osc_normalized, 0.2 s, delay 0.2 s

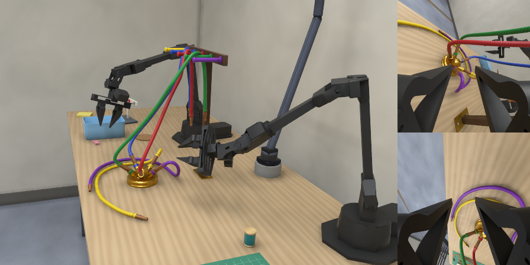R 516 -360 153, 30 15 -94, -95 -2 -31, 35. L 395 44 158, 49 -82 -30, -37 -51 77, 35. Camera 893 1010 570, -48 -83 -30, -87 49 4

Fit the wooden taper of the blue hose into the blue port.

done
